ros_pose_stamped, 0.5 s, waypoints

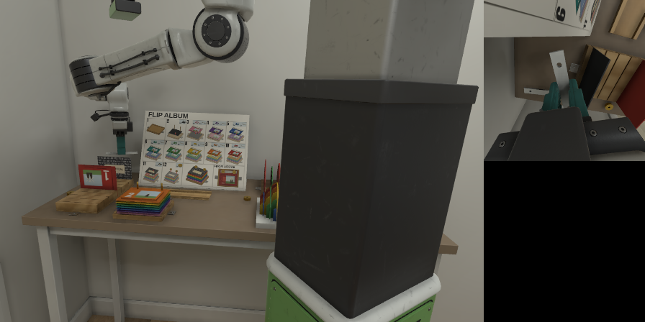R 895 152 99, 1 0 -100, -98 18 -1, 17. Base. Camera -325 326 372, 83 -50 -25, -50 -86 4
pose: {position: {x: 0.8951, y: 0.1517, z: 0.0991}, orientation: {x: -0.640, y: 0.769, z: -0.002, w: 0.005}}
gripper: {position: 0.0171}
base: {forward: 0.0000, left: 0.0000, turn_left: 0.000}

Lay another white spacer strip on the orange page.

pose: {position: {x: 0.7736, y: 0.1310, z: 0.1046}, orientation: {x: -0.471, y: 0.882, z: -0.001, w: 0.001}}
gripper: {position: 0.0100}
base: {forward: 0.0003, left: 0.0000, turn_left: 0.000}
